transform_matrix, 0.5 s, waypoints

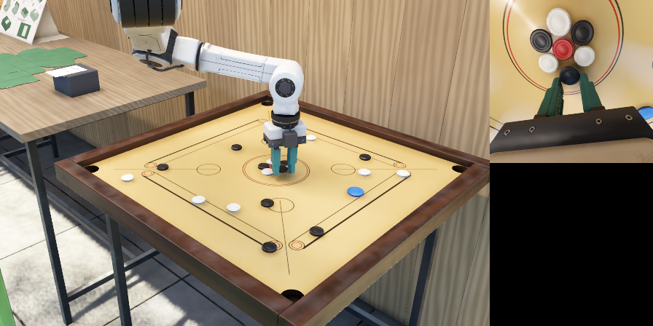R 690 -3 29, 0 0 -100, 89 -46 0, 30. Base. Camera -151 -767 626, 60 65 -46, 73 -68 0
matrix: 0.460 0.888 0.003 0.690 0.888 -0.460 -0.002 -0.003 -0.001 0.004 -1.000 0.029; gripper: 0.030
base: 0.000 0.000 0.000

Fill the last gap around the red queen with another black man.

matrix: 0.462 0.887 0.003 0.690 0.887 -0.462 -0.003 0.000 -0.001 0.004 -1.000 0.019; gripper: 0.026
